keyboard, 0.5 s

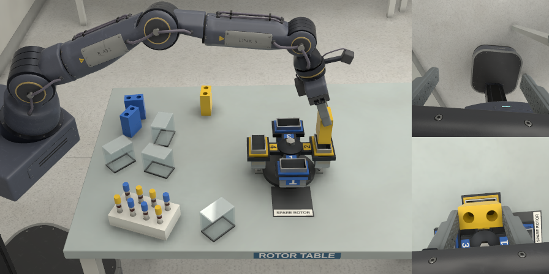R 248 821 1071, 32 95 -2, -4 0 -100, 55. L -625 652 1615, 0 100 0, 89 0 -46, 110. Base. Camera 1015, -3 64 77, 100 5 0

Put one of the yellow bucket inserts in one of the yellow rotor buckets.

R> f35 i1 x11
